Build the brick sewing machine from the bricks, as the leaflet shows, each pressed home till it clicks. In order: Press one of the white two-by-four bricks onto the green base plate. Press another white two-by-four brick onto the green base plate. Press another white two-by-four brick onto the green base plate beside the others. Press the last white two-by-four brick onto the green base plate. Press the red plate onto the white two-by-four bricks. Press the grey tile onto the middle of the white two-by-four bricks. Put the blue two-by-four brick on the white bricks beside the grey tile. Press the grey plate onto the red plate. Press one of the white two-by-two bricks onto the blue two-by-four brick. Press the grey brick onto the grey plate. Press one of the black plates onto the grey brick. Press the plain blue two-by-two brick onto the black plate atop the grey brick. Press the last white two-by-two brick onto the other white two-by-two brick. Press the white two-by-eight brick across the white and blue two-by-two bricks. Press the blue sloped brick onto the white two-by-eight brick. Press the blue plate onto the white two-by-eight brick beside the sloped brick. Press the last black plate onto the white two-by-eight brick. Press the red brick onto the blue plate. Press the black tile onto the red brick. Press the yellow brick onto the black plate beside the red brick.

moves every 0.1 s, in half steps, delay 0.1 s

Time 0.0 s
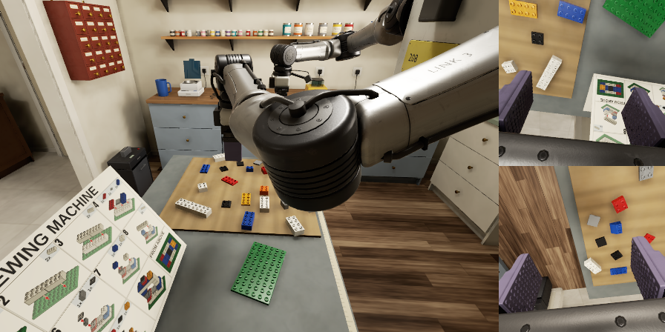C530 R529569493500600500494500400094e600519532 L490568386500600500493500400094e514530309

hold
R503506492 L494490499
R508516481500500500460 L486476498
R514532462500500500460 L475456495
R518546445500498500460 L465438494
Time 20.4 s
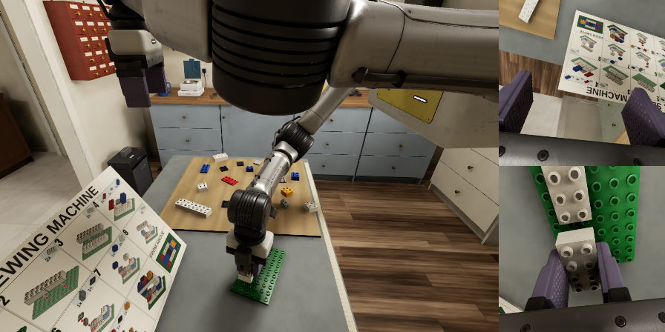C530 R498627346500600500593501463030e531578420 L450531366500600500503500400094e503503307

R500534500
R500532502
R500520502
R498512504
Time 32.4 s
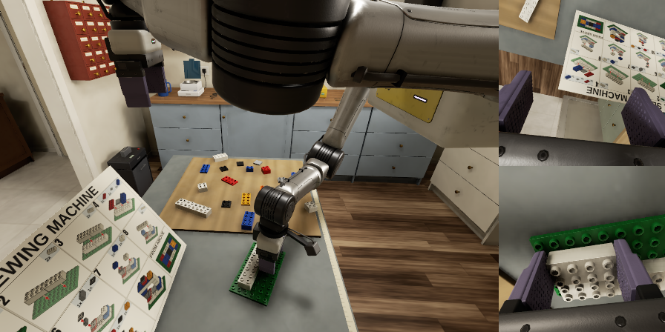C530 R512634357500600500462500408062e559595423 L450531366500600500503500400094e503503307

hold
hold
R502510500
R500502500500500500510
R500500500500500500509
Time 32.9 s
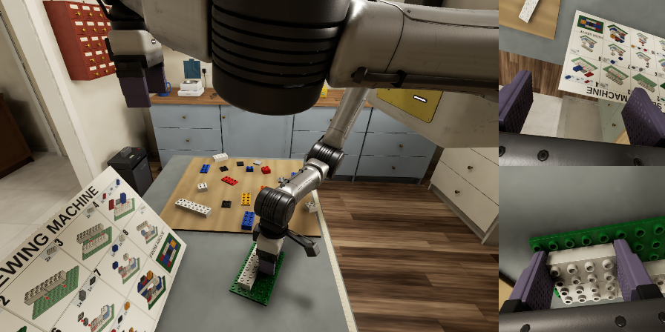C530 R512635357500600500462500408062e559595423 L450531366500600500503500400094e503503307

hold
hold
hold
hold
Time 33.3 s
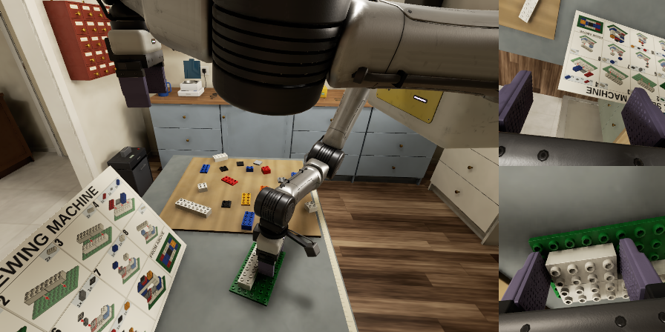C530 R512635357500600500462500408072e559595423 L450531366500600500503500400094e503503307

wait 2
R500484500
R500466502500500500460
R495450513e485496510
R489446529500498500500
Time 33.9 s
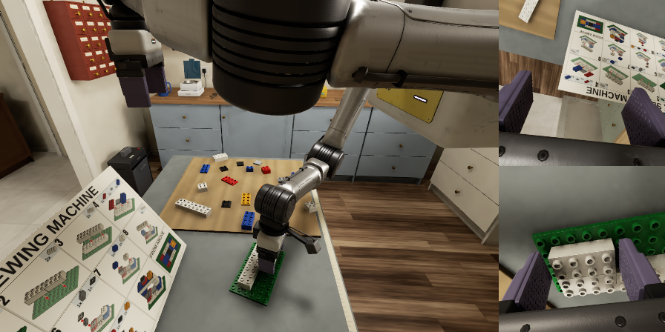C530 R512631357500600500462500408071e559595423 L450531366500600500503500400094e503503307

R477458561500494498500
R468474588500490498500
R466484605502486500500
R464488605502482500500
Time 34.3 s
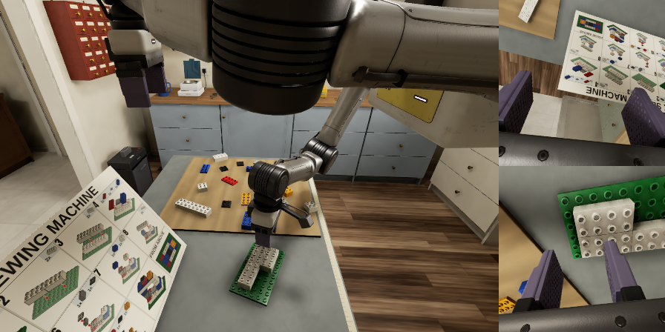C530 R508622368500600499465500406040e556595432 L450531366500600500503500400094e503503307

R464490603500480500500
R464492603500480500500
R464494605500480500500e485484589
R464494605500478500500
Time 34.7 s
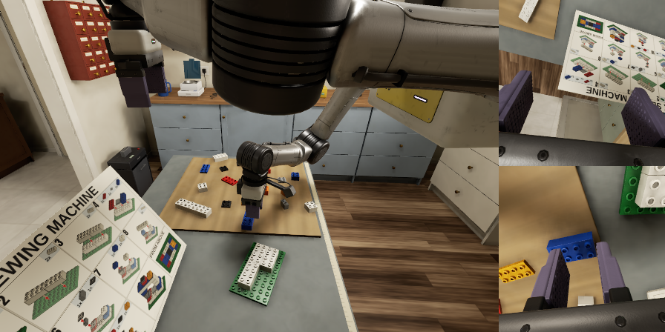C530 R501620391500600500479500402031e553594450 L450531366500600500503500400094e503503307

R464494605500478500500
R464496603500480500500
R466496603502480500500
R464496605502480500500
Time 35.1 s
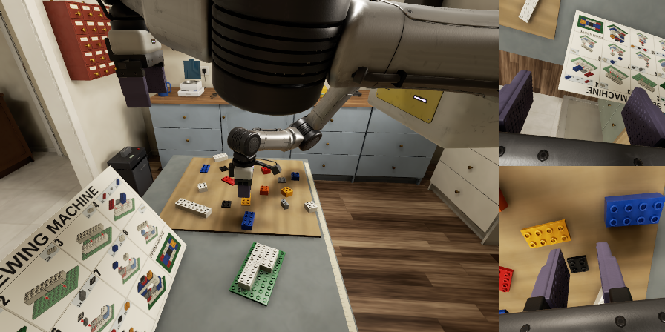C530 R493619413500600500494500400031e551590468 L450531366500600500503500400094e503503307

R464498605500480500500
R464500605500480500500
R466500603500480500500
R466500603500480500500
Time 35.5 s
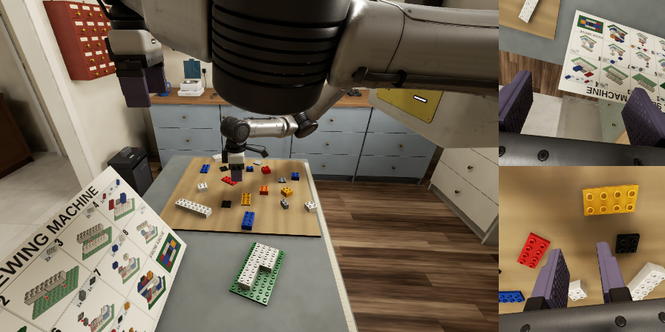C530 R485618435500600500509500400031e551583483 L450531366500600500503500400094e503503307

R464500605500480500500
R464502605500480500500
R464502603500480500500
R466504603500480500500
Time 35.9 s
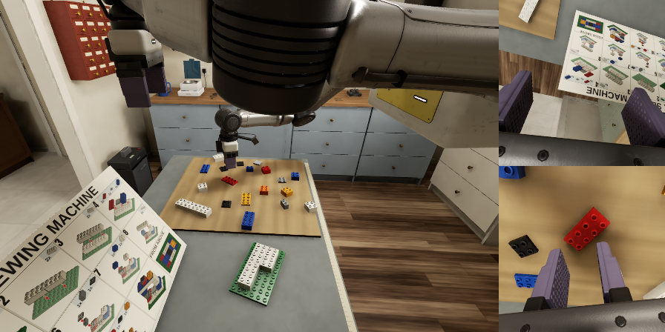C530 R478618457500600500524500403031e550575494 L450531366500600500503500400094e503503307

R464506605500480500500
R464510603500480500500
R466512599500482500500
R469514594502486502500
